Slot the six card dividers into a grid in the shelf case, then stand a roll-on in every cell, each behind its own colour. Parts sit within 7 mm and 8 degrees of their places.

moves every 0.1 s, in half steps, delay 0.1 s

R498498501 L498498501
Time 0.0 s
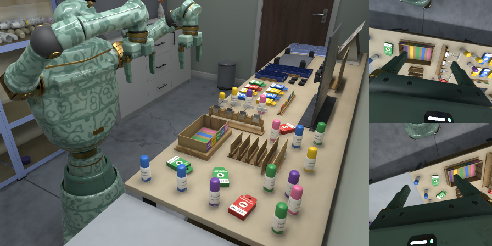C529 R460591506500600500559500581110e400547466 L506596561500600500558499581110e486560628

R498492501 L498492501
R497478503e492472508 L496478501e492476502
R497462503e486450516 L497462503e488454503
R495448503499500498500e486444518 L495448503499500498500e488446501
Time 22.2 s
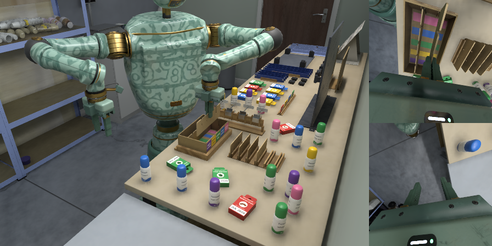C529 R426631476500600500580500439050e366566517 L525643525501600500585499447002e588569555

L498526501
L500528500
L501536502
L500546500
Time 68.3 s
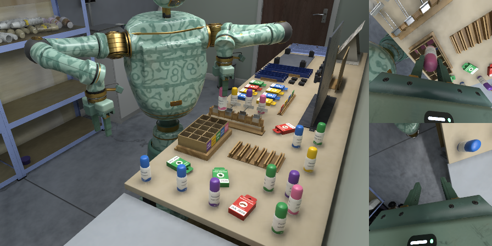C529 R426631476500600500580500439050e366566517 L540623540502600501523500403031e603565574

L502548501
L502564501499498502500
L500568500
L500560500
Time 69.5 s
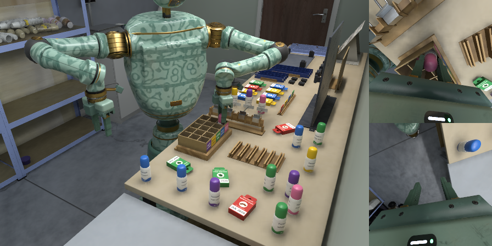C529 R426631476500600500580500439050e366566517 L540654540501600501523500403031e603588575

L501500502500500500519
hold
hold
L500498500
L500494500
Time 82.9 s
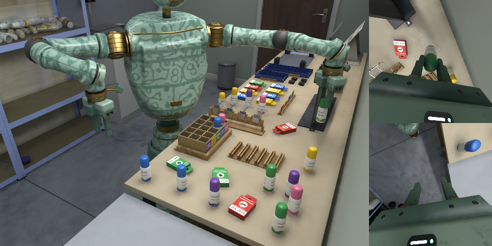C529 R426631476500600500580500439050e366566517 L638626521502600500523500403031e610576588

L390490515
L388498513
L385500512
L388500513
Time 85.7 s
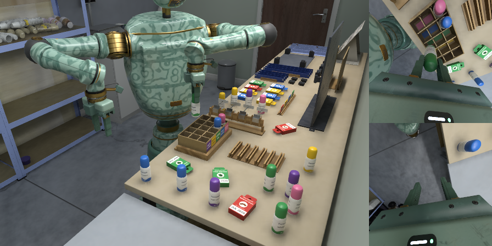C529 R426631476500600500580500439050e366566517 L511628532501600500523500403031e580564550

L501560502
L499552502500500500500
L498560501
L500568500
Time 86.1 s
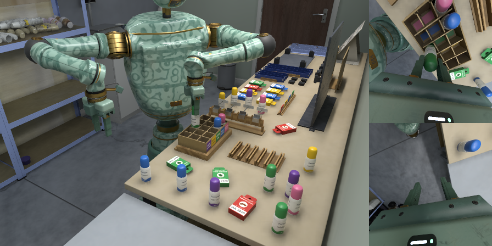C529 R426631476500600500580500439050e366566517 L510642532502600500523500403031e579574548

L500554500e499550502
L501532502
L501514502
hold
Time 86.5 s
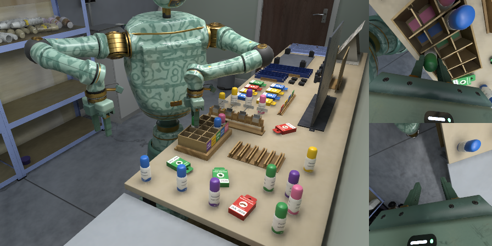C529 R426631476500600500580500439050e366566517 L511654532502600500523500403031e579584548

L500498500
hold
L500498500500500500519
hold
hold
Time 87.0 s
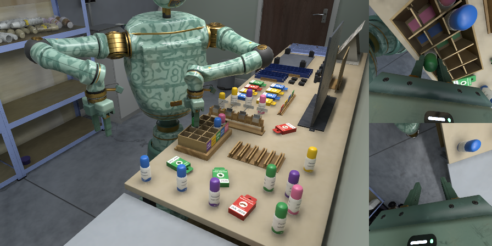C529 R426631476500600500580500439050e366566517 L511655532502600500523500403039e579584548

hold
L500496500
L500482500
L501462502
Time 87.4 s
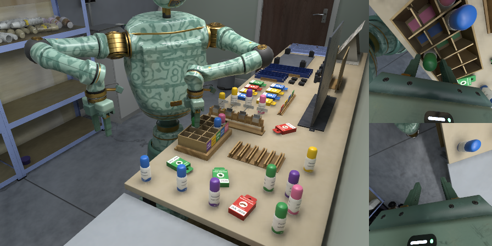C529 R426631476500600500580500439050e366566517 L511654532502600500523500403050e579584548

L501436502
L501418502
L501428502
L501452502
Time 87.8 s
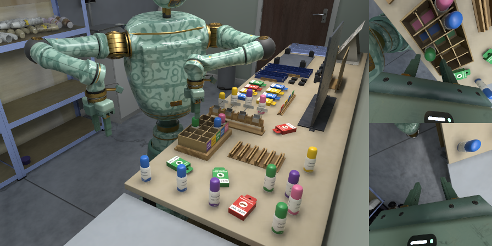C529 R426631476500600500580500439050e366566517 L510641532502600500523500403050e579573548

L501476502
hold
hold
L500500500
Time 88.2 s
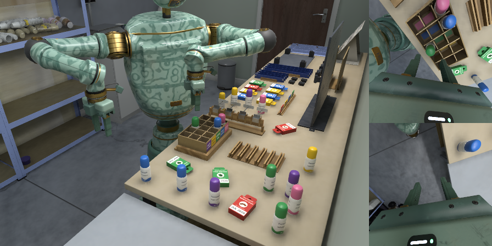C529 R426631476500600500580500439050e366566517 L511635532502600500523500403050e579568549

hold
B503496495
B509490487
B514484479
B518480474
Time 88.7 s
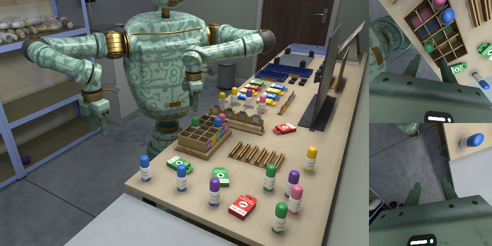C529 R421631474500600500578500437050e364566516 L507635528501600500521500402050e577568545

B521477470
B521476469
B520478471
B516482476
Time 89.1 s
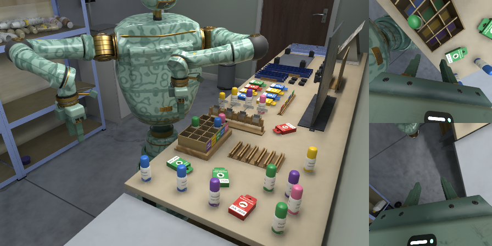C529 R402631467500600500572500430050e350566515 L493635513502600500512500401050e565568524

B511487483
B506494492
hold
hold
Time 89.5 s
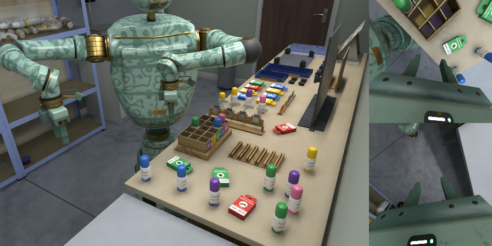C529 R393631464500600501569500427050e342566515 L486635507502600500507500400050e557568512

hold
hold
hold
hold
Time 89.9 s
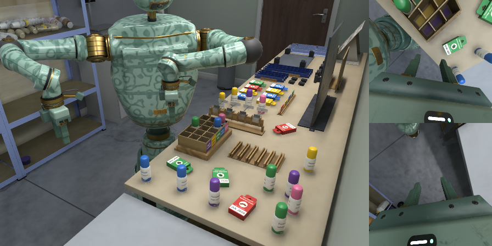C529 R394631465500600500569500428050e342566515 L487635507502600500507500400050e557568512

L526500495
L552502486500498500500
L579504479500496500500
L599504476
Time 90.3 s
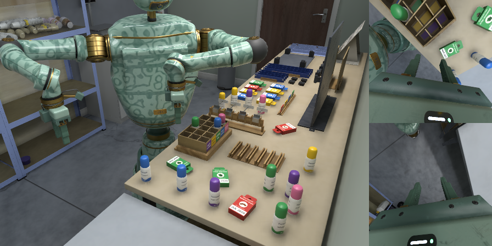C529 R394631465500600500569500428050e342566515 L494635505501600500508500400050e563569515

L607504474500496500500
L607504474499496498500
L606504472499496498500
L606502472499496498500
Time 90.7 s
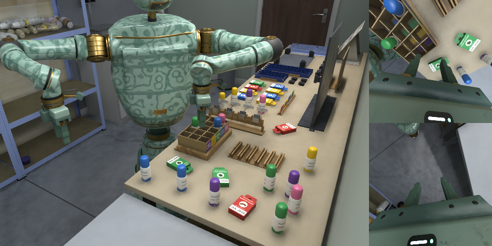C529 R394631465500600500569500428050e342566515 L518636499501600500511500401050e580571528

L608502471499496498500
L608504471499496498500
L606504472499496498500
L604504472500496500500
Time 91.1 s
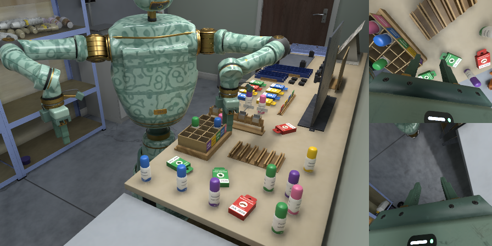C529 R394631465500600500569500428050e342566515 L542637493502600501514501401050e591574542

L606502472500496500500
L606502472498496499500
L606504472498496499500
L606504472499496498500
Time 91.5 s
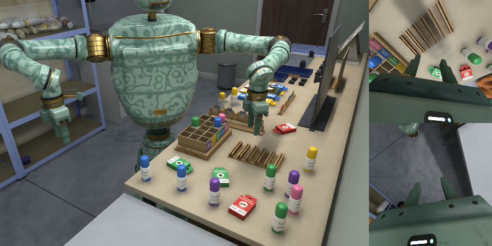C529 R394631465500600500569500428050e342566515 L566638487501600501517501401050e596576551

L606504472499496498500
L606504470499496498500
L606504470498496499500
L606504470498496499500
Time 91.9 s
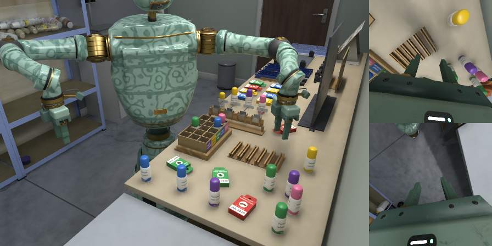C529 R394631465500600500569500428050e342566515 L590639481501600501520501402050e597578553

L605506468499496498500
L599514469499496498500
L571526479498496499500
L539534490
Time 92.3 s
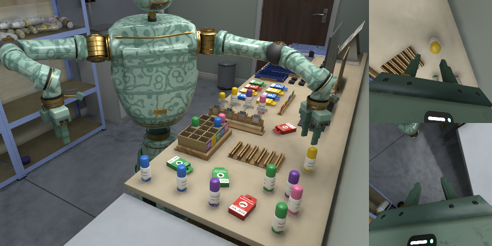C529 R394631465500600500569500428050e342566515 L613641475501600501523501403050e593580545

L517522493
L503508495
hold
hold
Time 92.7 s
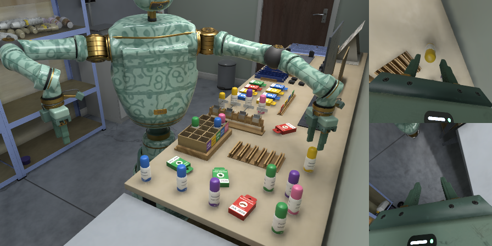C529 R394631465500600500569500428050e342566515 L616645474502600501523500403050e591583542

hold
hold
L496524501
L496548501
L498550501
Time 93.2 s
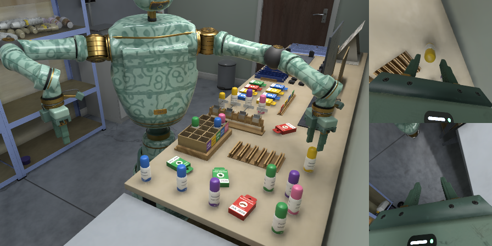C529 R394631465500600500569500428050e342566515 L616648474502600501523500403050e591584542

L498536501
L498518501
hold
hold
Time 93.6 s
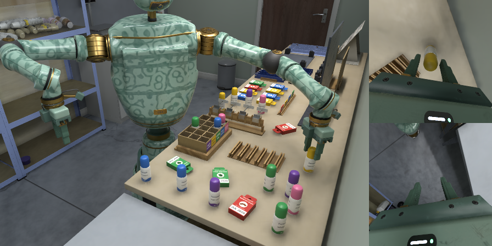C529 R394631465500600500569500428050e342566515 L616656474502600501523500403050e589588541

L500500500500500500476
hold
hold
hold
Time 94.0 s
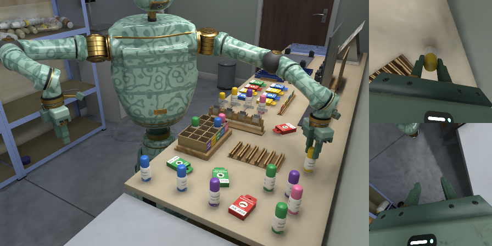C529 R394631465500600500569500428050e342566515 L616656474502600501523500403031e589588541

L501494502
L501476502
L500450500e508470506
L500422500
L499402502
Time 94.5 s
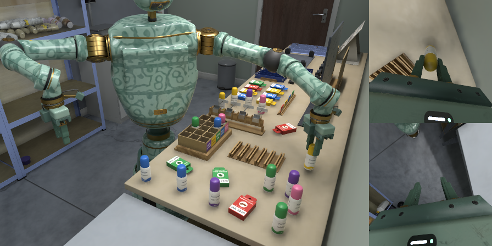C529 R394631465500600500569500428050e342566515 L616651474502600500523500403031e590585542

L493394506
L484398509
L457422518
L430450531502500499500
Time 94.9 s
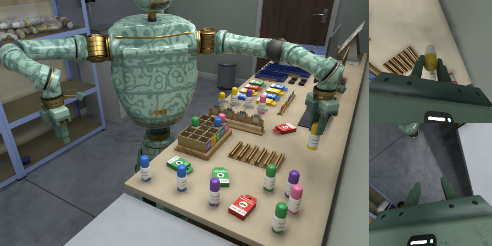C529 R394631465500600500569500428050e342566515 L614629475502600500523500403031e593576545

L411476540
L404492542
L400500543
L400500543e509488527
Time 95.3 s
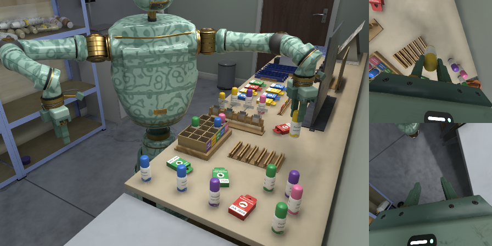C529 R394631465500600500569500428050e342566515 L596622482503600500523500403031e597572554

L402500543
L400500543
L400500543
L402500543
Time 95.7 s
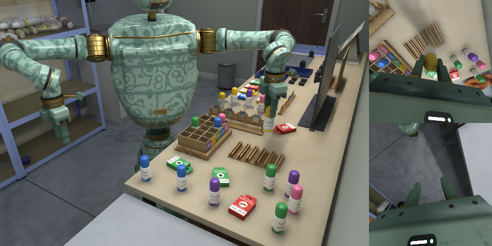C529 R394631465500600500569500428050e342566515 L574622491502600500524500403031e599570559

L402500543
L400500543
L400500543
L400500543502500499500
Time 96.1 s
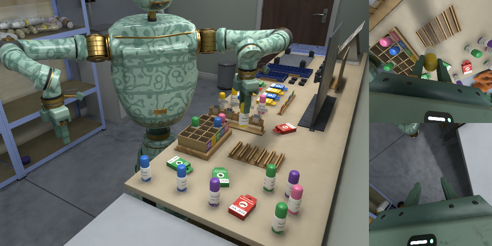C529 R394631465500600500569500428050e342566515 L553622500502600500524500403031e598568556

L400500543
L403500540
L420500534
L443500526
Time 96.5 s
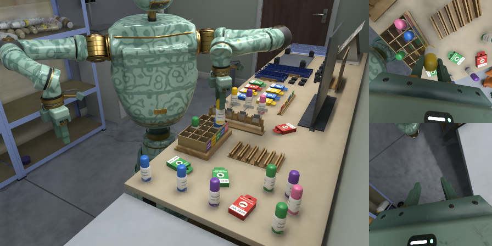C529 R394631465500600500569500428050e342566514 L531622509503600500524500403031e592564545

L469500515
hold
hold
hold
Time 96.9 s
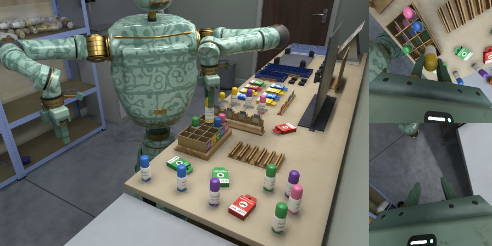C529 R394631465500600500569500428050e342566515 L523622512503600501524500403031e589563540

L500524500501502502500
L498550501501502504500
L498566501
L500570500
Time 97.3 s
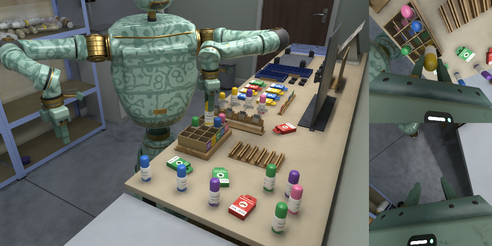C529 R394631465500600500569500428050e342566515 L523628512501600501523501403031e589567539

L500560500498500501500
L500550500
L498558501
L498568501
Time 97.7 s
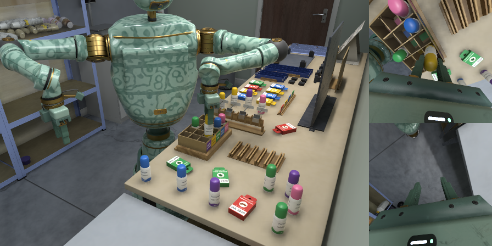C529 R394631465500600500569500428050e342566515 L523642512501600501523501403031e589576539

L501556502
L501534502
L501514502
hold
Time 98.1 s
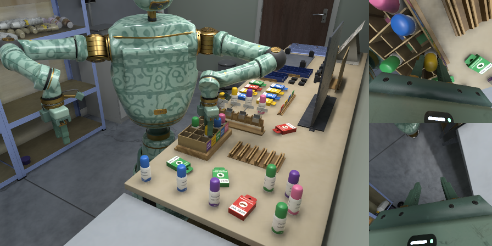C529 R394631465500600500569500428050e342566515 L523654512501600501522501403031e588584538

hold
hold
L500500500500500500519
hold
hold
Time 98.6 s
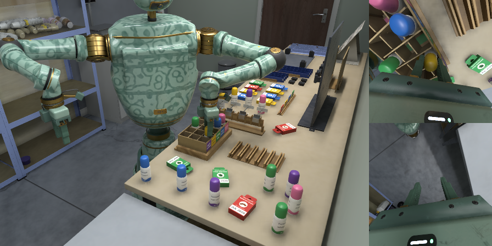C529 R394631465500600500569500428050e342566515 L523655512501600501522501403042e588585539

hold
L500486500
L501464502
L504442501
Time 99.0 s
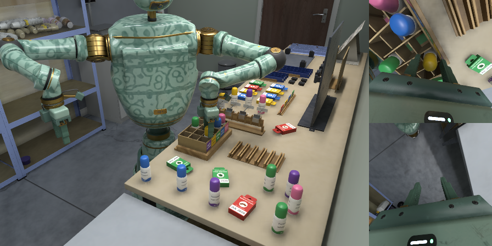C529 R394631465500600500569500428050e342566515 L523654512501600501522500403050e588584539

L515424500500498500500
L541432499500496500500
L573464495502492499500
L595488493502490499500
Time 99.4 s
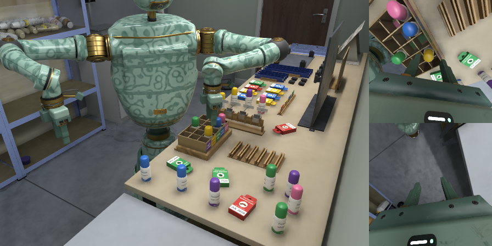C529 R394631465500600500569500428050e342566515 L527639512501600500524500403050e592575543

L603496491499488498500
L605498491499488498500
L606500493499488498500
L595500493499490498500
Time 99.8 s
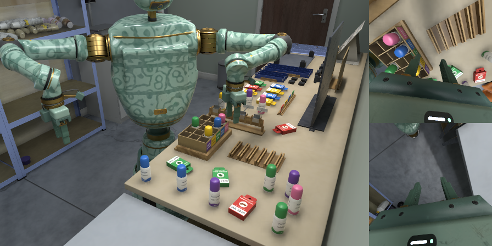C529 R394631465500600500569500428050e342566515 L550638510501600501532501405050e600575561

L573500495502492499500
L545500496502494499500
L518500499499498498500
hold
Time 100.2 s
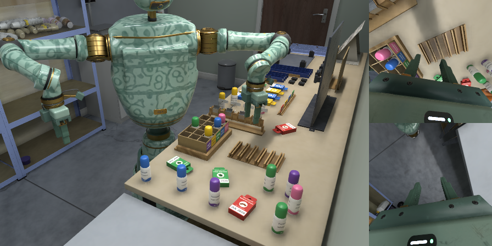C529 R394631465500600500569500428050e342566515 L566638509500600502538502408050e602576571

hold
hold
B500499502
B499497509
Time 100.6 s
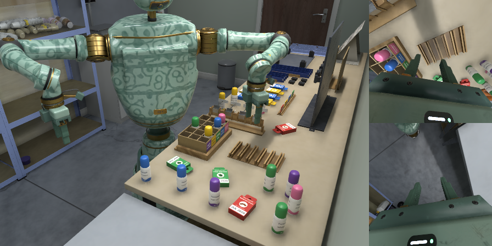C529 R394631465500600500569500428050e342566515 L567638509501600502538501408050e602576571

L500498500 B498494520
B497490531
B495487540
B495485548
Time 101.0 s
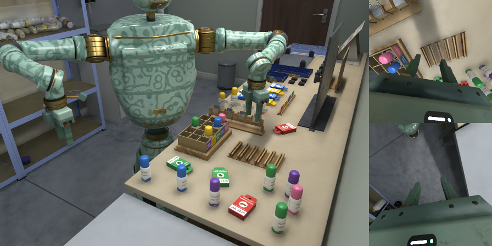C529 R398631461500600500573500432050e343566508 L568638515501600502543501410050e600576579

B494482556
B494479563
B493478569
B493476573
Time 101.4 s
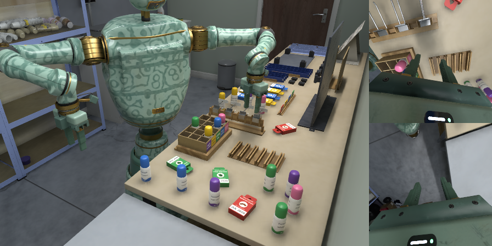C529 R412631453500600500584500445050e350566489 L570638535501600502558501418050e591576603

B493475576
B493475578
B493475577
B493475576
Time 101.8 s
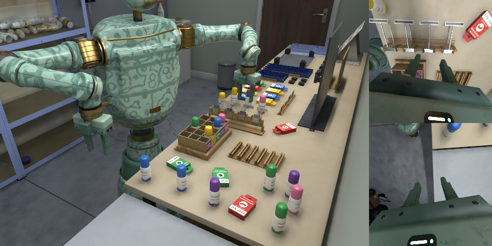C529 R433631445500600500594500466050e364566466 L567638561500600502575501434050e571576633

B493477573
B493478569
B494479563
B494481557
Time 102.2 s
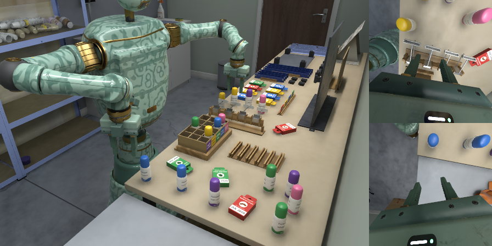C529 R454631442500600500599500488050e382566447 L559638586500600502588501453050e547576656

B495485549
B496488540
B497490531
B498493521
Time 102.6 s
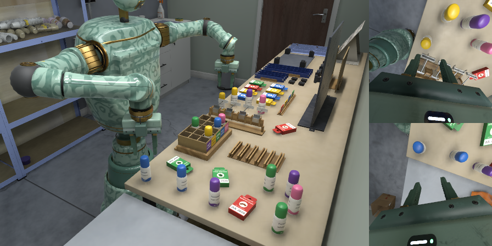C529 R469631443500600500600500504050e397566437 L550638601500600502594501467050e527576669

B499497510
L500500500
hold
hold
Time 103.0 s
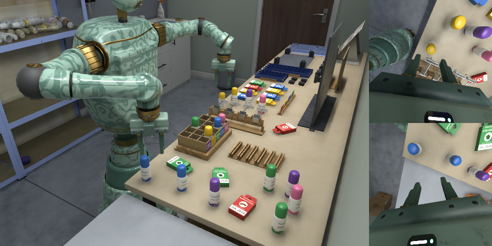C529 R473631443500600500600500508050e401566434 L547638605500600502596501471050e522576672

hold
L499522502499500498500
L500548508
L500568508499500498500
